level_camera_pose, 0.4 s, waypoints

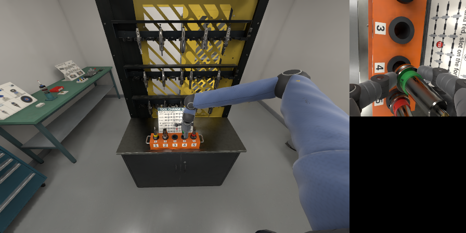R 79 688 668, -3 93 37, -4 -38 93, 29, tips 0 -27 176, 15 24 177, -15 26 177. Base. Camera 846, 0 62 78, 100 0 0
R520672417497593537496462593029t500500500i500500500m500500500 B500500500

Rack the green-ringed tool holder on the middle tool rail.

R520657418495593536496464593015t500524490i500483494m500483494
